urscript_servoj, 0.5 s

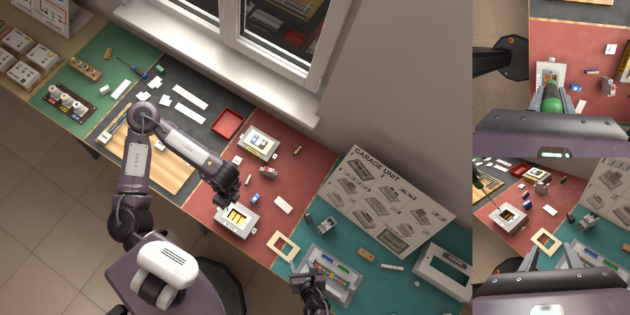R joints 63 87 -90 130 -26 -3 -114, 418 -177 167, 41 58 -70, 82 -58 0, 50. L joints 112 45 -117 127 -72 7 94, 372 162 197, -1 -1 -100, 97 25 -1, 29. Torso joints 807. Base. Camera 146 -132 1508, 26 28 -92, 75 -66 1
servoj([1.0943, 1.5110, -1.5751, 2.2630, -0.4484, -0.0497, -1.9842]) # right
rq_move(139) # right
servoj([1.9602, 0.7867, -2.0334, 2.2162, -1.2570, 0.1155, 1.6335]) # left
rq_move(188) # left
set_torso([0.807])
set_base([0.000, 0.000, 0.0000])

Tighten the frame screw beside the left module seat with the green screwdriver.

servoj([1.0948, 1.5110, -1.5745, 2.2631, -0.4497, -0.0492, -1.9832]) # right
servoj([1.9325, 0.7753, -2.0333, 2.2094, -1.2560, 0.0825, 2.3615]) # left
rq_move(254) # left
set_base([0.000, 0.000, -0.0001])
